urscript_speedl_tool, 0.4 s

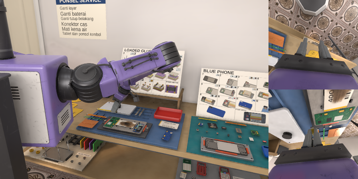R -105 456 1004, -40 91 13, -32 0 -95, 9. L -452 386 852, 0 100 0, -100 0 2, 40. Camera 527, 0 32 95, 100 -1 0

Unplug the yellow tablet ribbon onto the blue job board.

speedl(in_tool([-0.060, -0.028, 0.113, 0.00, 0.00, 0.00]), a=5) # right
rq_move(255) # right
speedl(in_tool([0.000, 0.000, 0.000, 0.00, 0.00, 0.00]), a=5) # left
rq_move(146) # left
